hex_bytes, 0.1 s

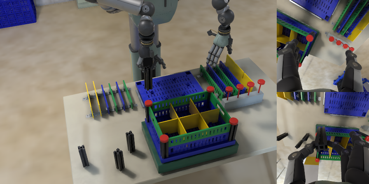R 0 898 1233, 1 100 0, 91 -1 42, 23, tips 0 -25 144, 23 78 145, 0 16 146, -23 78 145. L 386 915 1329, 2 100 1, 79 -2 62, 126, tips 0 76 145, 23 -74 147, 0 -74 147, -23 -74 147. Base. Camera 1314, -4 65 76, 100 6 0

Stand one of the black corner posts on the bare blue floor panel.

85988386580E7F196FEF1800800800800800800800800800800800800800800800800800800000800800800800800800800800800800800800800800800
